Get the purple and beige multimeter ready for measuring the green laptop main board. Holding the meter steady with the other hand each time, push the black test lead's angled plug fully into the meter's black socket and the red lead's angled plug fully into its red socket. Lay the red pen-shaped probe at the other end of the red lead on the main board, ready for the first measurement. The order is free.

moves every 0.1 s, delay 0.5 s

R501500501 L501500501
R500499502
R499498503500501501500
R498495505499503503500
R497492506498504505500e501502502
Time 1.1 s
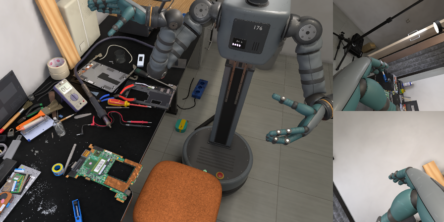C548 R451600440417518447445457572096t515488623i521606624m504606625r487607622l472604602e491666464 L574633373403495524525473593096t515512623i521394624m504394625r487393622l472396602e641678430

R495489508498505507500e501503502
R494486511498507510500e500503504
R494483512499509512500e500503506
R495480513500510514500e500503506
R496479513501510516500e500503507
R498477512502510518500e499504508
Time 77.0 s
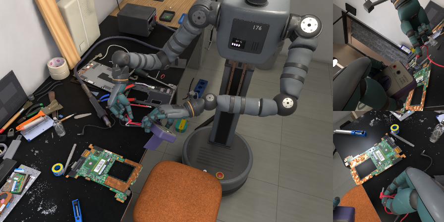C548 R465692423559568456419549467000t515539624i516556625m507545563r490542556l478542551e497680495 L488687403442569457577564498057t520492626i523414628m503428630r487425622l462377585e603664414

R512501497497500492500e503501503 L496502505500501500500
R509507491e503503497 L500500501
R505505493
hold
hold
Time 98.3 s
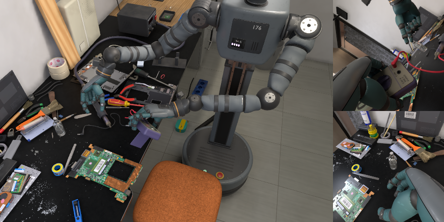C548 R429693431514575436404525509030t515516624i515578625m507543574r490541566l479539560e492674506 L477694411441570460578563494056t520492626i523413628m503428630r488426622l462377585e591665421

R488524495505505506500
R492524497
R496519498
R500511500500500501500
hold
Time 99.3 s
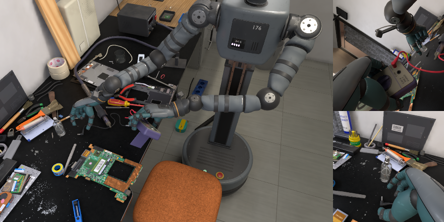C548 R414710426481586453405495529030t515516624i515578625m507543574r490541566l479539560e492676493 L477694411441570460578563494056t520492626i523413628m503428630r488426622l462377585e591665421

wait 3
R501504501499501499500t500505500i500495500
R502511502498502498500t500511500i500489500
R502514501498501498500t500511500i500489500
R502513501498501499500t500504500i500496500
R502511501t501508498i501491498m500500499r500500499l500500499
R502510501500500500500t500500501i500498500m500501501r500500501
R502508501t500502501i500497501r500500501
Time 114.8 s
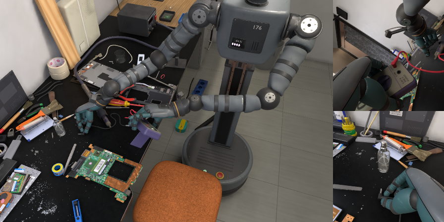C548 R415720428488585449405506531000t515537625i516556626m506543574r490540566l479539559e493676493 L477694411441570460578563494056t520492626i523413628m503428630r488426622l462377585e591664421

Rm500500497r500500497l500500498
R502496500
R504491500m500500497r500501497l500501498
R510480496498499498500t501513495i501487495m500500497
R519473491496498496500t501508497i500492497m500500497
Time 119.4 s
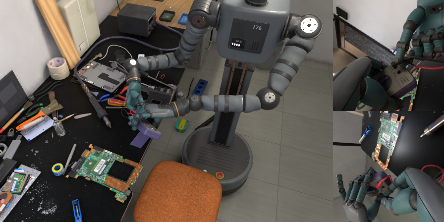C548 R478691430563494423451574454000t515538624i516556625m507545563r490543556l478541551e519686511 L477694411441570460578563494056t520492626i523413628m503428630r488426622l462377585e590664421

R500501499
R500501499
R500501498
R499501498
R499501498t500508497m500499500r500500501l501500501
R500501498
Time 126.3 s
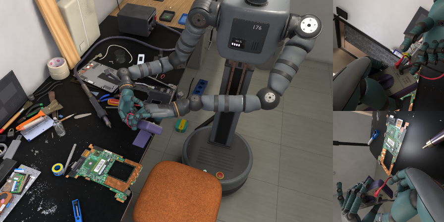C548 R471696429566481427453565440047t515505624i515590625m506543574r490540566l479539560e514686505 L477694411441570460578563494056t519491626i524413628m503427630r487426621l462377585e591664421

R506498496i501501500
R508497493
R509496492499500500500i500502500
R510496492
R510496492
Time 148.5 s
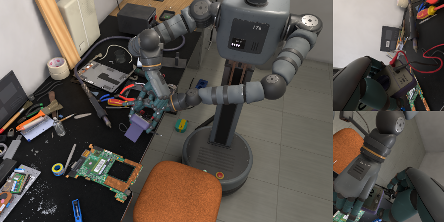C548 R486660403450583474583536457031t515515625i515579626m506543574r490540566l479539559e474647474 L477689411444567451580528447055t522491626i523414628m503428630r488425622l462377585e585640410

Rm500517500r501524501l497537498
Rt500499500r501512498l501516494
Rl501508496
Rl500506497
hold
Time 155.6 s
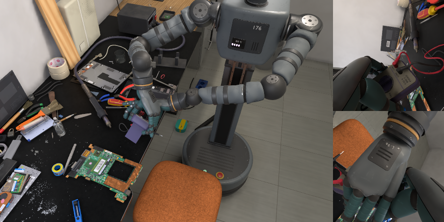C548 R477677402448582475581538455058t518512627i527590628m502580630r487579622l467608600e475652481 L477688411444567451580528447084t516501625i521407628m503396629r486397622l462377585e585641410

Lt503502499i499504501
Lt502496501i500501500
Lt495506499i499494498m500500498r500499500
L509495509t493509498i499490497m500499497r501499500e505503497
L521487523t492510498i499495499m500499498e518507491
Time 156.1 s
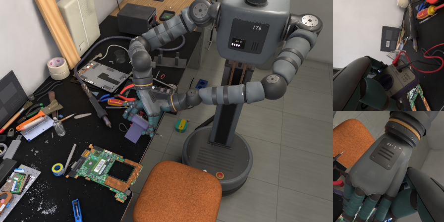C548 R477678402448581475581538455058t517512627i528590628m502580630r487579622l467608600e475652481 L477689411444567451580528446084t519499626i523405627m503395630r486394622l462377585e585640410

L532483531t495510497m500499499e525514490
L538483530i500498499m500499499e528515491
L543485520t499503499i500495499e530508489
L546488506m501500499e535499486
L548489496i499495498e541493485
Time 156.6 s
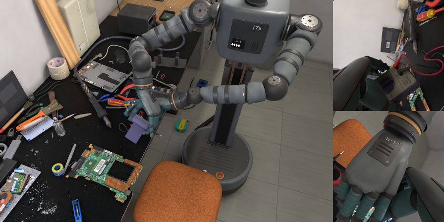C548 R477678402448582475581538455058t518512627i528590628m502580630r487578622l467608600e475652481 L479687414444567452580528446094t516507624i522400626m503395627r487393622l462377585e586641410

L550489491e545490487
L539492492i500499500e536491491
L519496496e516493496
hold
hold
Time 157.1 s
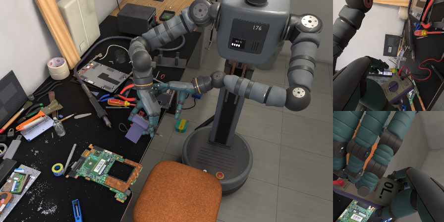C548 R478677402448581475581538455058t518512627i528590628m502580630r487578622l467608600e475652481 L501679424443567451579528446096t512514622i522396625m504394626r487393622l462377585e603646403

hold
hold
hold
L502500500
hold
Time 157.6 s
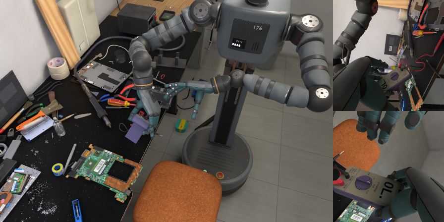C548 R477677402448581475581538455058t518512627i528590628m502580630r487578622l467609600e475652481 L513676421444567452579528446096t512514622i521394624m504394626r487393622l462377585e618643400

hold
hold
R487497512499508498500 L511498497500498500500
R473495523497515497500 L521497493500496500500
R467494527496518497500 L524497491500496500500
R469494526497518496500 L523498491500496500500
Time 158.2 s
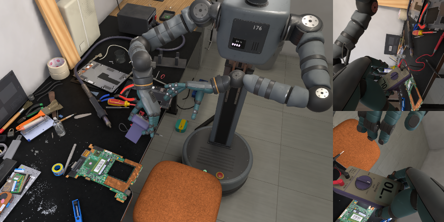C548 R478677402448581475581538455058t518512627i528590628m502580630r487578622l467609599e475652481 L513676421444567451580528446096t512514622i521394624m504394626r487393622l462377585e618643400

R470496525497518496500 L523498491500496500500
R471497524497518497500e498489526 L524498491500496500500
R474498523497518497500e500491523 L524498491500495500500
R476500523497517497500e502494521 L523498491500495500500
R475501523497517497500 L523498491500496500500
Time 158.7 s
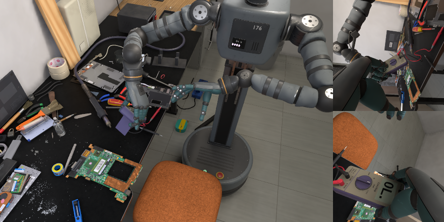C548 R466676411447583482571532437058t518512627i528590628m502580630r487578622l467609599e472649491 L521675418446567449582528450096t512514622i521394624m504394626r487393622l462377585e625643399

R475500523497518497500 L522498491499496500500
R476500523497518496500 L519498493499497500500
R476500523497518496500 L514499495500498500500
R475500523498518497500 L508499497
R475500523498518497500 L503499499500499500500
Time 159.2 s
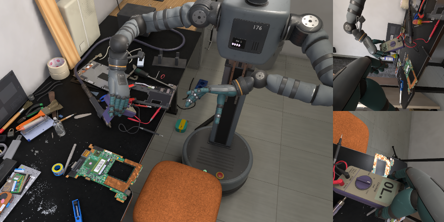C548 R450676424449586495548523416058t518512627i528590628m502580630r487578622l467609599e471643506 L534674413451567445586528457096t512514622i521394624m504394626r487393622l462377585e638642401

R475500522497518497500
R475500522497517497500 L501500501
R475502524497517497500
R474504525497518497500
R472507526497518496500
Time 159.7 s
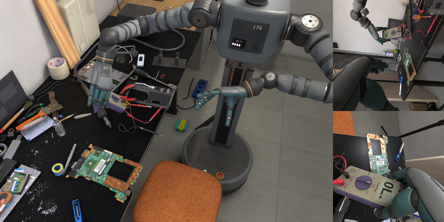C548 R436676436456590506518516403058t518512627i528590628m502580630r487578622l467610599e475648513 L541674409453567442588528461096t512514622i521394624m504394626r487393622l462377585e647641404

R470509527497517497500
R469511527497516497500
R469512528497516497500
R470512528497516497500
R470512528497516497500
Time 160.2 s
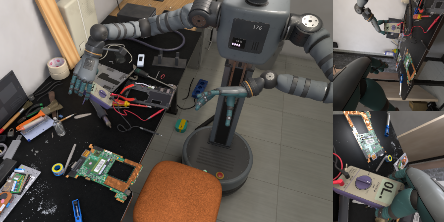C548 R421679449466593514485510402058t518512627i528590628m502580630r487578622l467610599e477652514 L541674409453567442588528461096t512514622i521394624m504394626r487393622l462377585e647641404

R470513527497517497500
R471516525498516498500
R477520520499511499500
R483522515499506500500
R490520508
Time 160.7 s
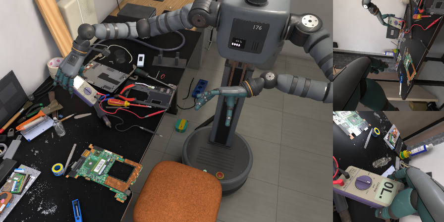C548 R404686464478596517456506410058t518512627i528590628m502580630r487578622l467610599e477652513 L541674409453567442588528461096t512514622i521394624m504394626r487393622l462377585e647641404

R496515503500501500500
R500507501
hold
hold
hold
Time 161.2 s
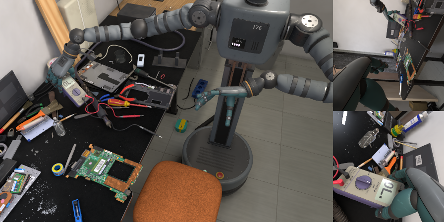C548 R390698475485597518438505421058t518512627i528590628m502580630r487578622l467610599e473649507 L541674409453567442588528461096t512514622i521394624m504394626r487393622l462377585e647641404

hold
R503499500 L501500501
R504499500 L501500502
hold
hold
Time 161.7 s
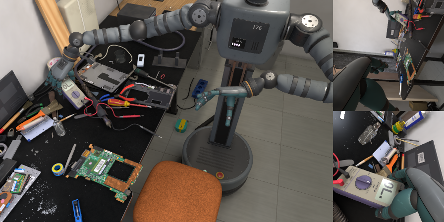C548 R389701475485597518438505422058t518512627i528590628m502580630r487578622l467610599e472648504 L541674409453567442588528461096t512514622i521394624m504394626r487393622l462377585e647641404

hold
hold
R503501501499499501500
R503504501
R503504501
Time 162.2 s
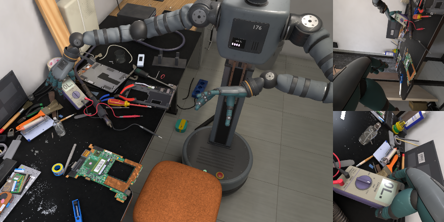C548 R390701475485597518438505422058t518512627i528590628m502580630r487578622l467610599e473649504 L541674410453567442588528461096t512514622i521394624m504394626r487393622l462377585e647641404

R503503501500500501500
R503502501
R503501501
Lt500501500
hold
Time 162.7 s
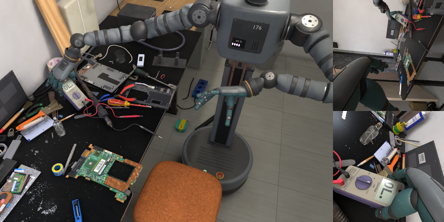C548 R390702475485597517439504421058t518512627i528590628m502580630r487578622l467610599e473650505 L541674410453567442588528461096t512514622i521394624m504394626r487393622l462377585e647641404

hold
hold
Rt496507500i500501500m500508500r500508500l500505496
Rt492483497i500505499m499518500r500517500
Rm500518500r501517500l499505496
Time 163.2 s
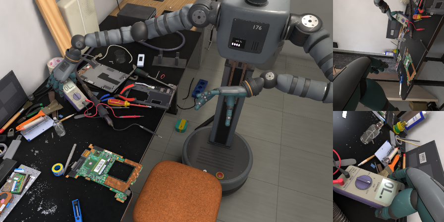C548 R390703475484597517439504421058t518512627i528590628m502580630r487578622l467610599e474650505 L541674410453567442588528461096t512514622i521394624m504394626r487393622l462377585e647641404

Ri500500501m500518498r500517498l498504496
Rt498488497i499504500m500517497r500513498
R502500500t498491498i497509498m501510497r500509499l499503497
Rt499495499i496513496m501504498l499504496
R502499501t499497499i497512496r500504500
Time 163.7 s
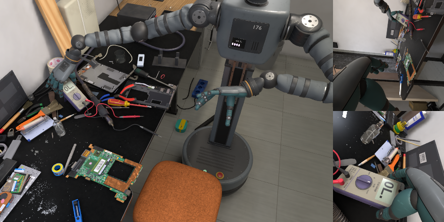C548 R390703475484597517439504421072t513506627i528594627m502592630r487590622l467614595e474650505 L541674410453567442588528461096t512514622i521394624m504394626r487393622l462377585e647641404

Rt499497499i498507498m501500499l500502498
Rt499496499i498503499m501500499l500501499
Rt500496499m501500499
hold
R503497500
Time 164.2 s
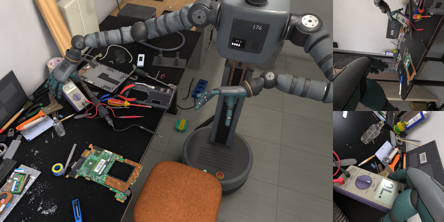C548 R390704475484597518439504421096t509489623i524606624m503610627r487607621l465617592e474651505 L541674410453567442588528461096t512514622i521394624m504394626r487393622l462377585e647641404

R505487498
R507476496m500500499
R510471495
R514472494
R516474493
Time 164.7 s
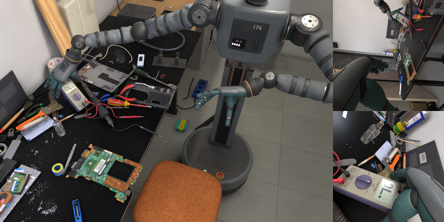C548 R390703475484597517439504421096t509484621i522610622m504609626r487610621l465618592e474650505 L541674410453567442588528461096t512514622i521394624m504394626r487393622l462377585e647641404

R516478493
R511487496500500500500
R505495499
hold
hold
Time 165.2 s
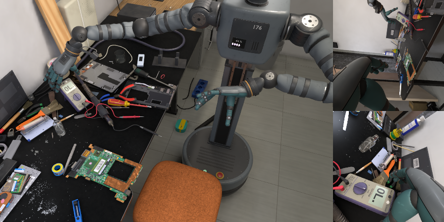C548 R394691472484597518439504421096t509484621i522610622m504609625r487610621l465618591e475650510 L541674410453567442588528461096t512514622i521394624m504394626r487393622l462377585e647641404

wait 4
Ri499500500m500499500
Rt501500500i497498500m500484500r500492502l500499501
Rt503502501i495497501m500452487r500466498l503479512
Rt505503502i495496501m501440463r502435471l509442510
Rt505503502i496497501m502457454r503443450l513426479
Rm502482468r502471450l509448458
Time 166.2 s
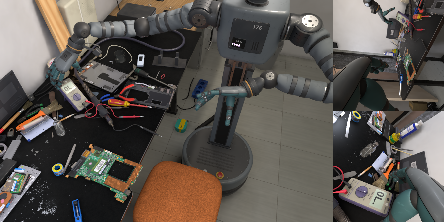C548 R398687470484597518439504421096t509484621i522610622m504609625r487610621l465618591e475650513 L541674410453567442588528461096t512514622i521394624m504394626r487393622l462377585e647641404

Rr501495473l504480463
Rm500499494l500498482
Rr500500498
R509500498499498498500t500510501i500495501l501500497
R523502493497493495500t500515502i500489502m500500499
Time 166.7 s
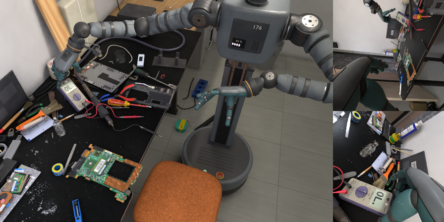C548 R398686470484597518439504421074t514487623i516606624m505545584r489541583l477546589e475650513 L541674410453567442588528461096t512514622i521394624m504394626r487393622l462377585e647641404

R533504490496490493500t500514499i500489501
R536505490496490492500t500511494i500488496
R535505489496490491500t500511486i500488490
R535505489496489491500t501511484i501488483
R535505489496489491500t501509488i501489486
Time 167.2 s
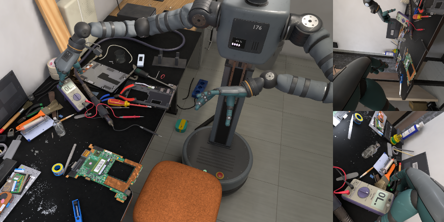C548 R400687469485598516441504420064t515494624i515602625m506543575r490540566l478539560e476650513 L541674410453567442588528461096t512514622i521394624m504394626r487393622l462377585e647641404

R535505489496490491500t501511494i501490493e505506504
R535504489496490491500t501510498i501490498
R535505489496489491500t501511499i501488500
R534507489496489491500i501495500
R533510489496490492500t501505500i501495500
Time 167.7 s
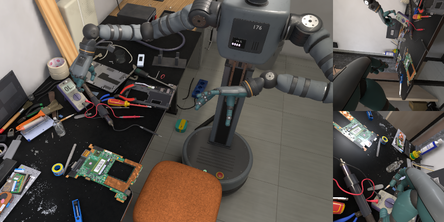C548 R419690463498600507459506409032t516514610i516580612m506543574r490540566l479539560e481657516 L541674410453567442588528461096t512514622i521394624m504394626r487393622l462377585e647641404

R531514489496491492500t500503500i500497500
R529519490496491493500t500498499i501494498m500500499r500500499l500500499
R527523491497492494500t500497500i500498500m501500500r501500500
R526525492497493494500t500501500m500500501r501500500
R524525493497493494500t501507498i501494498m500500499r500500499l500500499
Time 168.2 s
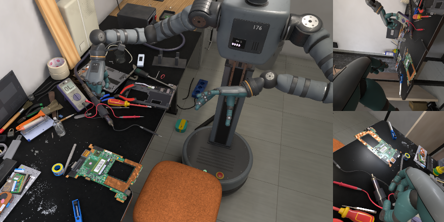C548 R439694456514599501479504402011t517529606i517566608m506543574r490540566l479539560e484662517 L541674410453567442588528461096t512514622i521394624m504394626r487393622l462377585e647641404

R521524494497494495500t500501500i500501500m500501500r499500500l500500501
R518520495498495496500t500500501
R514515496498496497500m500500501l500500501
R509509497499498498500
hold
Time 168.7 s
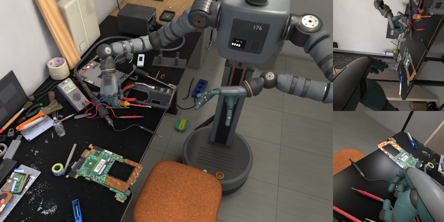C548 R454705451527596498494500400008t517530606i518562608m506543574r491540566l479539559e490668516 L541674410453567442588528461096t512514622i521394624m504394626r487393622l462377585e647641404

R501500501
R501499501500500500500
R501499501
R501505500
R501514499500501500500
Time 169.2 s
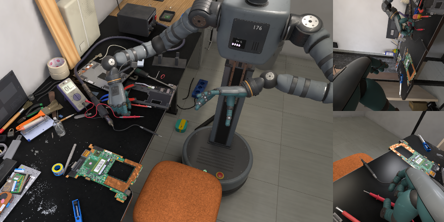C548 R461714448533594498502497400007t517531607i518563608m506544574r490540566l478539560e493672514 L541674410453567442588528461096t512514622i521394624m504394626r487393622l462377585e647641404

R501519499
R501516499
R501511500
R501507501
R501504501
hold
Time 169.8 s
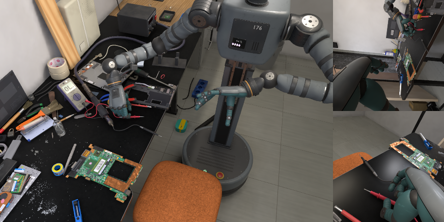C548 R461718448533594498501497400007t517531607i518563608m506543574r490540566l478539560e493673513 L541674410453567442588528461096t512514622i521394624m504394626r487393622l462377585e647641404

hold
hold
hold
R501500500
hold
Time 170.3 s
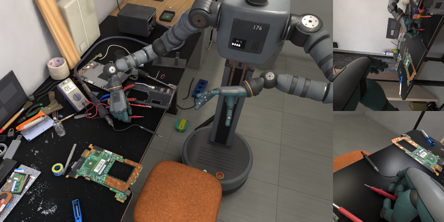C548 R461723448533594498501497400007t517531607i518563608m506543574r490540566l478539560e494674512 L541674410453567442588528461096t512514622i521394624m504394626r487393622l462377585e647641404

R501501501
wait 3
Rt500505500i500495501
hold
Ri500495500
Ri501494500
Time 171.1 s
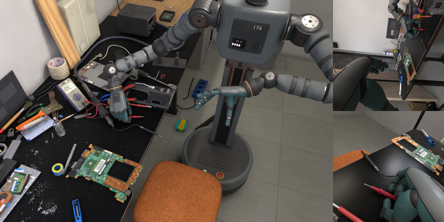C548 R461724448533594498501497400007t517531607i518563608m506543574r490540566l478539560e494675512 L541674410453567442588528461096t512514622i521394624m504394626r487393622l462377585e647641404

Ri501494500
Rt500497499i500499499
R501500500t500501497i500498497m500500498r500501498l501500498
R501501501t501503497i501498497m500500497r500500497
Rm500500497l501501497
Rt501504499i501497499m500500497r500500497
